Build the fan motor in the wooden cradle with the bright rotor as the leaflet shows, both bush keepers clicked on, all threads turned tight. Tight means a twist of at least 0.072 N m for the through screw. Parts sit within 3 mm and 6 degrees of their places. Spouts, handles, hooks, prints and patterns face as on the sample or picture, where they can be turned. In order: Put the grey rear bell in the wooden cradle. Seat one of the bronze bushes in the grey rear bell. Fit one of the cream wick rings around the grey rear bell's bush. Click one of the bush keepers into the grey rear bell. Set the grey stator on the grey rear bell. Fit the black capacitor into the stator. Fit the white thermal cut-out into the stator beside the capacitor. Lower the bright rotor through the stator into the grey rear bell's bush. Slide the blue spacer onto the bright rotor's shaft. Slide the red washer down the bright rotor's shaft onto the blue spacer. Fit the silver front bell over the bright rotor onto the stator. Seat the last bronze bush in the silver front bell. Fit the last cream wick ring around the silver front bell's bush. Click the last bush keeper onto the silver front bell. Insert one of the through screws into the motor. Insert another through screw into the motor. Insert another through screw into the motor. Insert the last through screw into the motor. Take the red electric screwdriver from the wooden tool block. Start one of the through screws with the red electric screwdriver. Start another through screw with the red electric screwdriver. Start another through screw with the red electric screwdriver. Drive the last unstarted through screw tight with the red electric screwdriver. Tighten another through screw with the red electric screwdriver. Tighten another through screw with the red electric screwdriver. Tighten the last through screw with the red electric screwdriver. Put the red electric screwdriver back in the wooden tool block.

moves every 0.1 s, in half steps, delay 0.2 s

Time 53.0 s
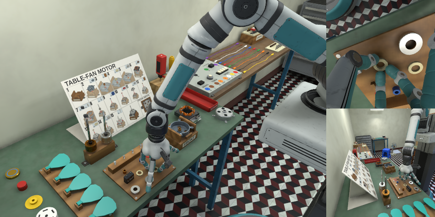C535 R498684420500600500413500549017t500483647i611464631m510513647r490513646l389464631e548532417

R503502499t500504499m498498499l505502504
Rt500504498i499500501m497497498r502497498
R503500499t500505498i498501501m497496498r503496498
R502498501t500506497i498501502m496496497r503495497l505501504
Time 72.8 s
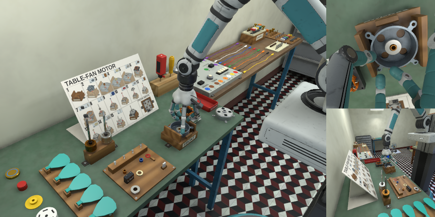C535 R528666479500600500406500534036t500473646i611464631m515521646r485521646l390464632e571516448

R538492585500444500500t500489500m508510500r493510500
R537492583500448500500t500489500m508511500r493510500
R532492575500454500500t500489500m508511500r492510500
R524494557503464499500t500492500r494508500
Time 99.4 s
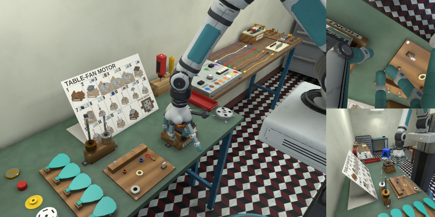C535 R518662441500600500405500467025t500470647i613463629m509513647r491513647l387464629e566511428

R478506466501564503500t500508496i499500501m495494496r505493496l502500502
R480508467499566502500t500501500i499500500m501500500r500500499l500499500
R482508471500564500500t500502500m501501500r499501500l500499500
R479510469500560500500t500505498i499500500m498497498r502497498l501501501
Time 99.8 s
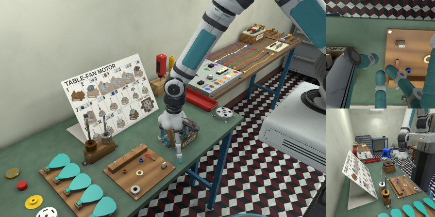C535 R512664433500600501401500515016t500482646i613463629m509512646r491512646l387464629e563513423

R480514467500554500500t500514492i498501501m492490493r507490493l505502505
R487518476499544502500t500500501i504499496m501502501r499501501l500501500
R496518488499534502500t500500501i504499496m499500500r501500500l501500500
R501510498499518502500t500491506i507498494m503507504r497507504l498499498
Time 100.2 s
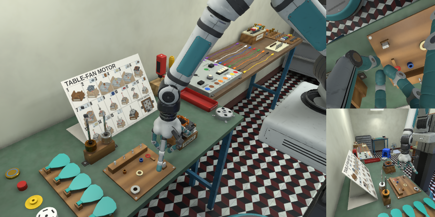C535 R507667426501600501417500556006t500488643i607465634m507508644r493508644l389464630e559516420

R502502501500506500500t500496502m502504502
Rt500497502l497499498
R503498499l497499497
R503500499
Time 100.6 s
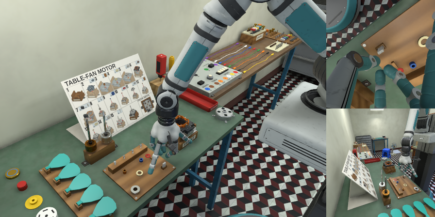C535 R506669425500600500427500569013t500484646i610464632m508511646r491511646l390464632e557518419

R503516495500504500500
R503532490500508500500
R504538493
R502536497501502503500
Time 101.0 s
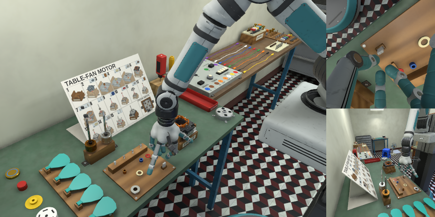C535 R506671424500600500428500569016t500484647i613463629m509513647r490513647l387463629e556519419

R503528499
R503518499
R503508499
hold
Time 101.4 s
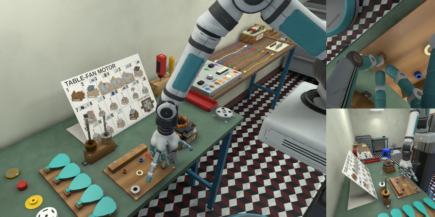C535 R507679423500600501430500571016t500484647i613463629m509513647r490513647l387463629e553525419

hold
hold
Rt500504500m498497500r502497500
Rt500505500m497496500r503496500
Rt500505500m497496500r504496500
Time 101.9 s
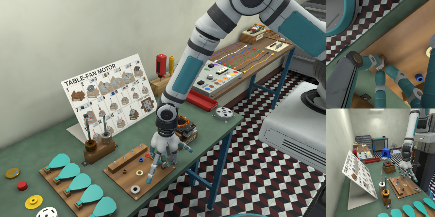C535 R507680423500600501430499571016t500484647i613463629m509513647r490513647l387463629e552526419

Rt500505500m497496500r504496500
Rt500505500m497495500r504495500
Rt500501499m496495500r505494501
Rt500504497m497497497r503496497l501500501
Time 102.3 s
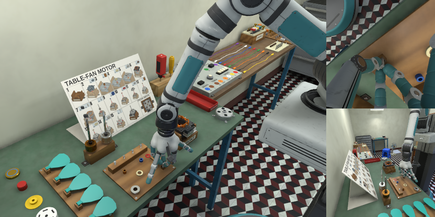C535 R507680423500600501430499571007t500489647i613463629m507509647r493509648l387463629e552526419

Rt500510493i497501502m494493493r506492492l504502504
Rt500516490i494502505m491490490r509489489l506502505
Rt500516490i494502505m491489491r509489490l506502505
Rt500515491i494502505l506502505
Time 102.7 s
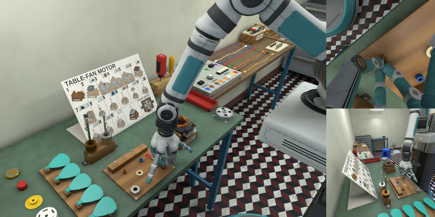C535 R507680423500600501430499571004t500490646i611464631m507508647r494507647l389464631e552526419

Ri494502505l506502505
Ri494502505l506502505
Ri494502504l506502504
Ri494502504l505502504
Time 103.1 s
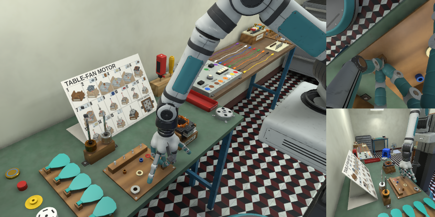C535 R507680423500600501430499571003t500491646i604466636m506508646r494508647l396466637e552526419

R506486506i494502504
R512466512i493502504r508489492l504501502
R523446528m491489491l501500500
R538434549
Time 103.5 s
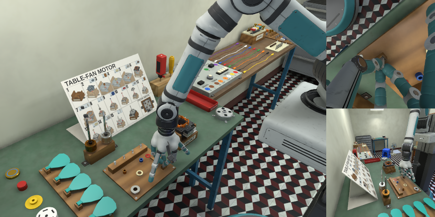C535 R507678424500600501430499571003t500491646i597469641m506508646r494508647l401468641e552525419

R549432562i497501501l502501501
R553432567498498499500i497501501r508490492l504502502
R555438568
R557446572501498498500i498501501l504501502
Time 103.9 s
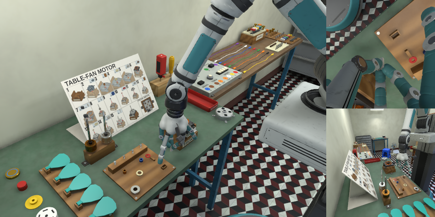C535 R515665434499600500430499571003t500491646i592470644m506508646r494508647l403469642e562514424

R560458578m491488491l504501502
R563468582
R564486580500498500500
R562506576
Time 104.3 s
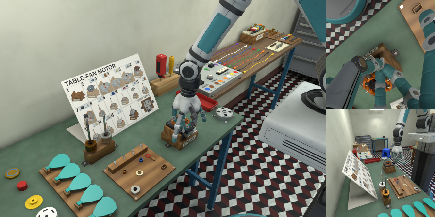C535 R527655451500600500429500570003t500491646i590471645m506508646r494508647l408470644e574505431

R547524558
R523538528
R507534504
R501516498r508490493l501500500
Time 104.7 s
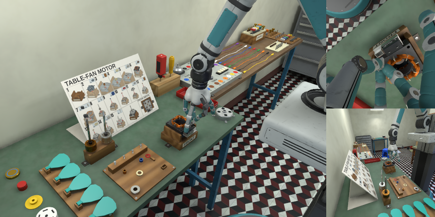C535 R538657465499600499428500569003t500491646i589471645m506508646r494508647l410471645e580504439

hold
hold
hold
hold
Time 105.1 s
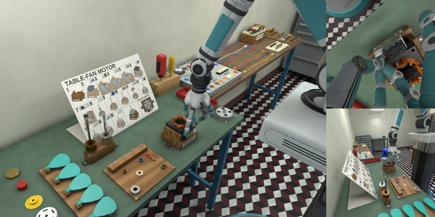C535 R538661465500600500428500569003t500491646i589471645m506508646r494508647l411471645e577507441

R501500503498500492500
R499502502493500484500r507491494
R499504502492500481500
R501504503493500484500
R502504501494500490500m490487490
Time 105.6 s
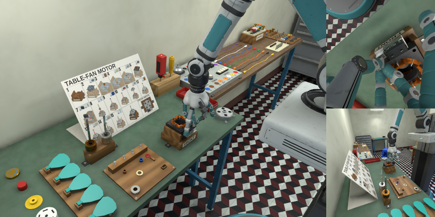C535 R538661465505600498428505569003t500491646i589471645m506508646r494508647l411471645e575508442

R502504501
R500504500
R500502500
R498500499
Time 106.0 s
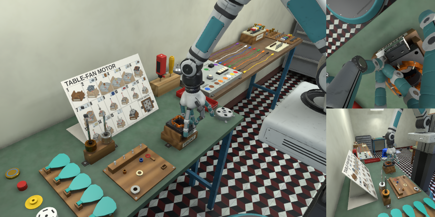C535 R538662465514599494429514569003t500491646i589471645m506508646r494508647l411471645e572511443

R498498499502500501500
R503500499505500508500
R508500498507500516500
R511502497508500519500
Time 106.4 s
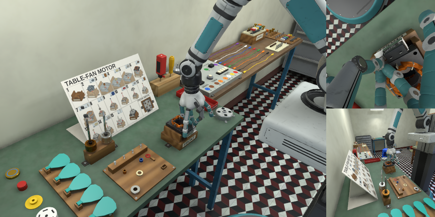C535 R537663465513599495429513569003t500491646i589471645m506508646r494508647l411471645e572512443

R511502497506500517500
R508502498504500512500t499515491r507492494
R504502500502500504500
hold
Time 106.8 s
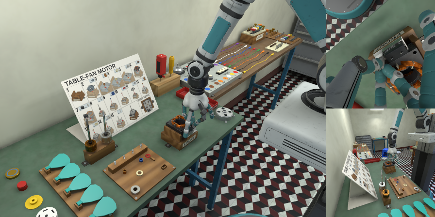C535 R538663465502600499428502569003t500491646i589471645m506508646r494508647l411471645e575509442

R503502499
R503500499
R504490500
R504482500
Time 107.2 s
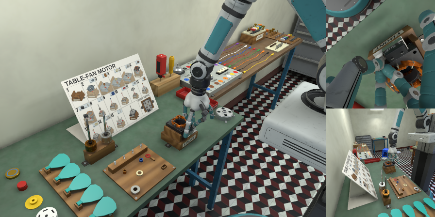C535 R538663465500600501428500570003t500492646i589471645m506508646r494508647l411471645e575508442

hold
R504494500
hold
hold
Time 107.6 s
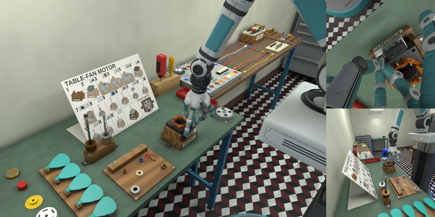C535 R538661465500600500428500570003t500492646i589471645m506508646r494509647l411471645e577507441

R500500500497500493500
R499502502493500484500t499515490m489486489
R498502503492500481500
R498502503491500483500
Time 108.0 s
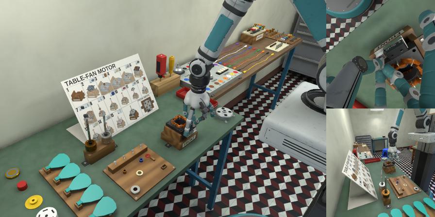C535 R538661465504600499428503569003t500492646i589471645m506508646r494509647l411471645e576507441

R502504501494500490500
R502506501
R500504500
R500502500t499515490r507493495
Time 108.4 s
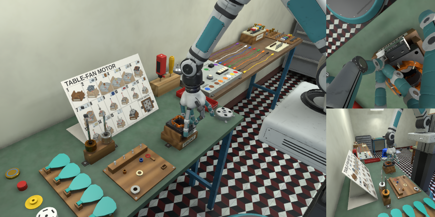C535 R538662465514599494429514569003t500492646i589471645m506508646r494509647l411471645e572511443

R500500500t499515490
R500500500t499515490
R503500499503500507500t499514490
R507500497507500516500t499514490m489485488
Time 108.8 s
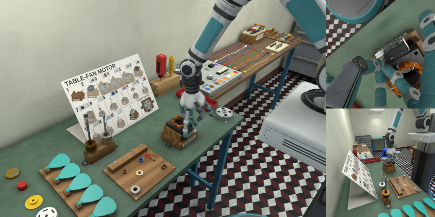C535 R537663465514599494429514569003t500492646i589471645m506508647r494509648l411471645e572512444

R509500496509500520500t499514490
R511502497508500519500t499514491
Rt498514491
Rt498514491
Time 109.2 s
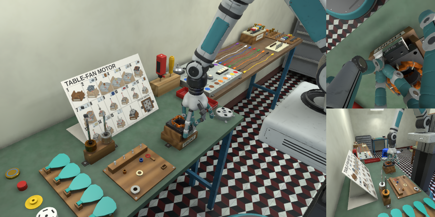C535 R538663465503600499428503569003t500492645i589471645m506509647r494509648l411471645e574509443

Rt498514491
Rt498514491
Rt498514491
R504502500t498514491
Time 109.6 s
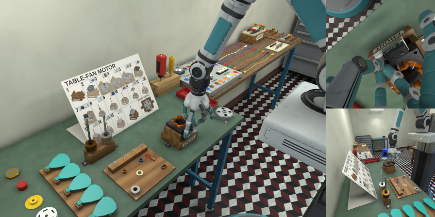C535 R538664465501600500428500569003t500492645i589471645m506508647r494509648l411471645e575509442

R505506499t498514491
R503506499t498514491
Rt498514491
Rt498514491
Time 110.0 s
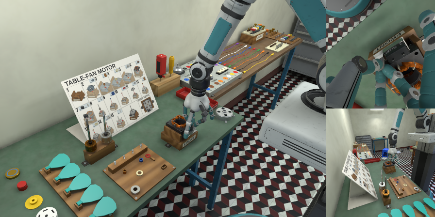C535 R538664465501600500428500569003t500492645i589471645m506508646r494509648l411471645e575509443

Rt498514491
Rt499511493m491488491r505494496
Rt500504498m497496497r502498499
Rt500499500m500501500r500501500
hold
Rm500501500r499501500
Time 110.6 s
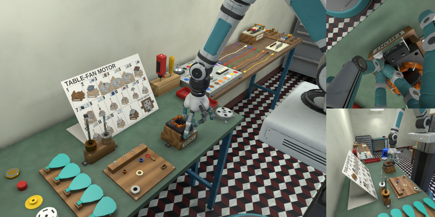C535 R538664465501600500428500569004t500492646i589471645m506509647r494509648l411471645e574509443

R503500499t500499500m501501500
Rm502502500r499502500
Rt500498499
Rm502502500
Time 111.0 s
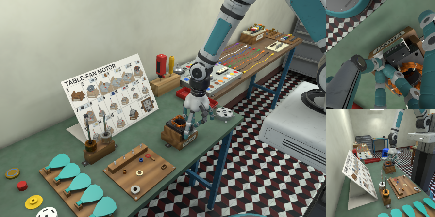C535 R538664465501600500428500569007t500490646i589471645m506510647r492510648l411471645e574509443

Rr500501500
R502498501t500501500m502503501
R502488501
R502480501m502503502r500501500
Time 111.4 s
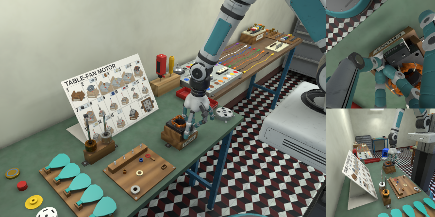C535 R538665465501600500428500570009t500488645i589471645m507510645r492511648l411471645e574509443

R503484499m501501501
Rt500499500i508497496m500499500l492498496
Rt500498501i513495492l487496492
Ri513496492r500500499l487496492
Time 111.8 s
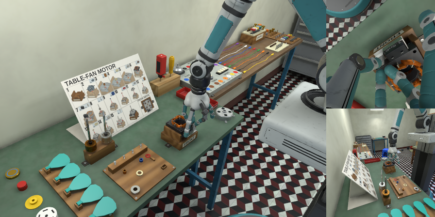C535 R538662465501600500428500569011t500489645i589471645m509513647r492512648l411471645e576508442

Rt500499501i518494487m499498500r502497499l482494487
Rt500504501m497496500r504494499
Rm497496500r503495500
Rt500505500m496495499r504495499
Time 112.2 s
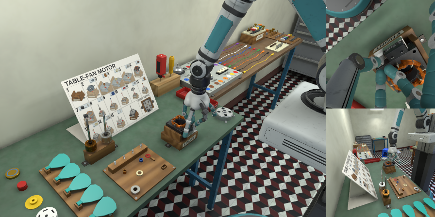C535 R538662465501600500428500569011t500487646i604466637m508511647r492511647l397467636e576508442

Rt500506500m495495501r505494502
Rm495494502
Rt500503498m496496498r504496497
R504504500t500504496i498501502m495495494r505495493l503501503
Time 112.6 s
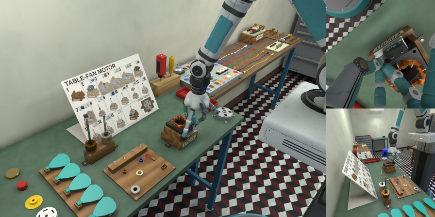C535 R538662465501600500428500569002t500493647i613463629m507507648r494507649l387464629e576508442

R503510502t500507496i497501503m494495494r506495494l505501504
R502512501t500508497i496501503m493494497r508492497
R502514501i497501503m493493497
Rl504502503
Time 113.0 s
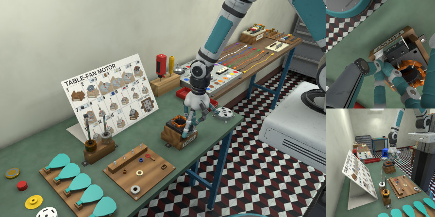C535 R538663465501600500428500569000t500495646i612464631m506506648r494506649l389464631e575508442

Ri497501503
Ri498500501
Ri499500500
R504504500t500504497i501500499m495495496r506494496
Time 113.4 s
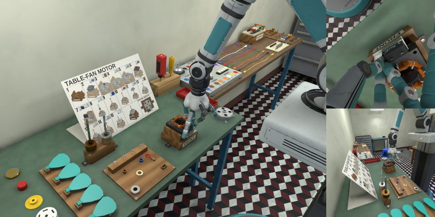C535 R538664465500600500428500569000t500496647i608465633m506506650r494506651l394466635e575509443

R504488500t500501499m498498499r502498499
R503470499500498500500t500499500i501500500m500501499r500501500l499500500
R490466506501482503500t500498500i502499499m500502498r497505499l496499497
R478474510499464502500t500495499i503499497m501504497r497506498l495498496
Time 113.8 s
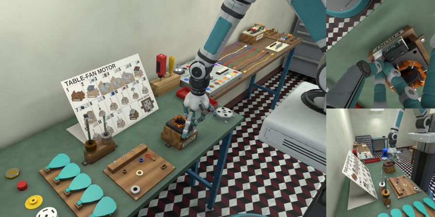C535 R538663465501600500428501569000t500495647i608465634m507506650r494506651l395466636e575508442

R468488514500450500500t500491499i503499497m502506497r496508498l495498495
R463496515500440500500t500489500i504499496m504508499r497507497l495498496
R463500515500436500500t500488501i504499496m506509500r496508498
R466502514500440500500t500489500m507510500r494508498l498499498
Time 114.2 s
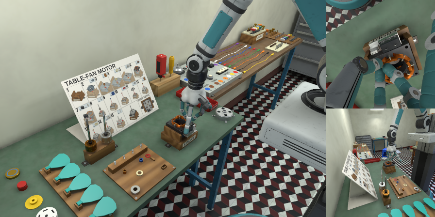C535 R533658467500600500414500551007t500490646i608465633m507509647r492510649l391465632e577507441

R472502511500452500500t500489500m507510500r493510500
R481500508500464500500t500489500m507510500r493510500
R491500504t500488500m507510500r493510500
R498498503501494503500t500488500m507510500r493510500
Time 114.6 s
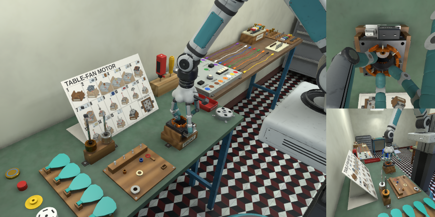C535 R526658470500600500401500510031t500476646i608465633m514519646r486519646l388464630e573510442

Rt500488500m507510500r493510500
R504498500500500500500t500488500m507510500r492510500
Rt500489500m507510500r493510500
Rt500491500m506508500r494508500
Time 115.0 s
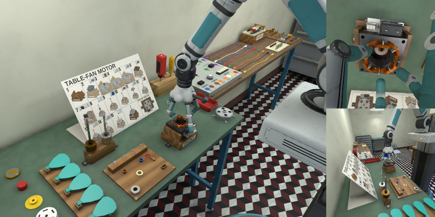C535 R524658470500600500400500501059t500462647i608465633m522530646r478530647l388463629e573510442

hold
Rr498503500
R502500501
R502506501
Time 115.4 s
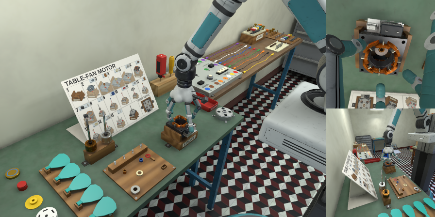C535 R524659470500600500400500502083t500450647i608465633m529540647r471540647l388463629e572510442

R503514499
R503518499
R503518499
R503516499
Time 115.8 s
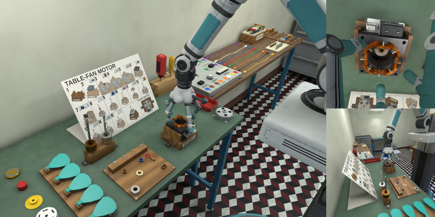C535 R524660470500600500400500502085t500450647i608465633m530541647r470541647l388463629e572512443

R503514499
R502508501
hold
hold
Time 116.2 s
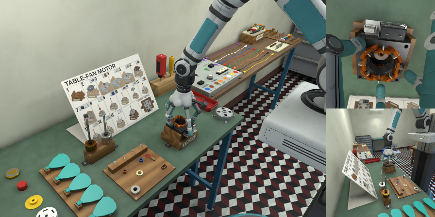C535 R524664470500600500400500502085t500450647i608465633m530541647r470541647l388463629e569514444

hold
Rt500504500m498497500r502497500
Rt500505500m497496500r503496500
Rt500505500
Rt500505500m497496500r503496500
Rt500505500m497496500r503496500
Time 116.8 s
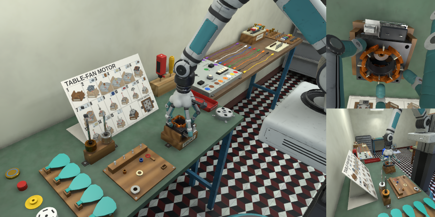C535 R524665470500600500400500502081t500452647i608465633m529539647r472539647l388463629e569514444

Rt500505500m497496500r503496500
Rt500499500m499500500r501499500
Rt500510497i503499497m495493498r505493498l502501502
Rt500519493i500500499m490486495r510486495l505502504
Rt500526490i497501502m487481493r513482493l506502505
